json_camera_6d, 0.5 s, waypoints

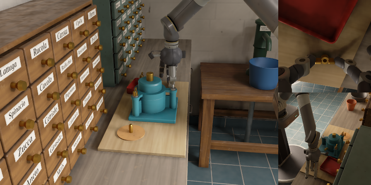R 146 -49 1438, 2 88 47, -6 -46 88, 37, tips 0 -31 176, 30 95 176, 0 30 178, -30 104 173. Camera 1453, -2 -90 -43
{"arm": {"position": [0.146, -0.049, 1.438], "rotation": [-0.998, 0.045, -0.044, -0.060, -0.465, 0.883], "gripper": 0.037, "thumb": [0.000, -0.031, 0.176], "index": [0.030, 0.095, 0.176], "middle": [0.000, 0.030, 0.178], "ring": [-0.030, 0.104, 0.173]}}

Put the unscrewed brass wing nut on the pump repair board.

{"arm": {"position": [0.146, -0.054, 1.435], "rotation": [-0.998, 0.045, -0.044, -0.060, -0.465, 0.883], "gripper": 0.048, "thumb": [0.000, -0.036, 0.176], "index": [0.030, 0.095, 0.176], "middle": [0.000, 0.036, 0.178], "ring": [-0.030, 0.105, 0.173]}}
